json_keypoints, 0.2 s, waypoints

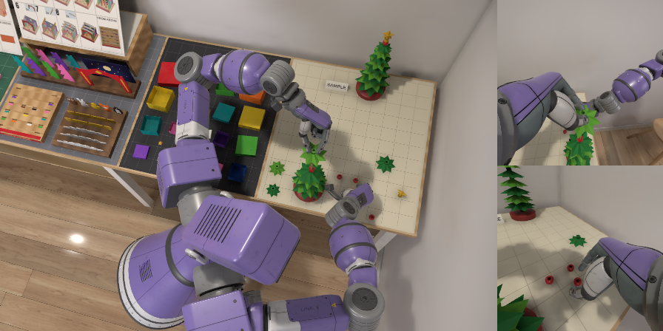R 528 123 32, -4 45 -89, 100 9 0, 22, tips 15 21 125, 15 73 125, 6 44 74, -10 40 66. L 402 182 322, -19 -54 -82, -94 33 0, 3, tips 16 -33 124, 17 -57 126, 7 -45 63, -10 -44 55. Base. Camera 191 -259 1437, 2 37 -93, 96 -25 -8
{"right": {"points": [532.8, 69.5, 139.4, 506.5, 121.4, 32.4, 548.6, 125.4, 32.3], "thumb": [15.3, 20.9, 124.7], "index": [15.2, 72.8, 125.2], "middle": [6.1, 43.6, 73.7], "ring": [-9.9, 40.4, 65.7]}, "left": {"points": [424.7, 246.6, 420.5, 391.2, 185.4, 322.1, 412.8, 177.8, 322.2], "thumb": [15.5, -33.0, 124.1], "index": [16.9, -56.7, 125.9], "middle": [6.7, -44.9, 63.1], "ring": [-9.9, -43.6, 55.2]}, "base": [0.0, 0.0, 0.000]}

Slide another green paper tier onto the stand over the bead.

{"right": {"points": [532.8, 69.4, 139.3, 506.8, 121.4, 32.3, 548.3, 125.3, 32.2], "thumb": [15.3, 21.4, 123.8], "index": [15.1, 72.5, 125.1], "middle": [6.0, 43.7, 74.0], "ring": [-9.9, 40.4, 65.8]}, "left": {"points": [425.5, 246.1, 405.5, 393.5, 184.5, 307.1, 412.3, 177.8, 307.2], "thumb": [17.1, -44.8, 120.4], "index": [17.9, -44.7, 121.2], "middle": [6.7, -45.0, 63.0], "ring": [-9.9, -43.7, 55.2]}, "base": [-0.1, 0.0, 0.000]}
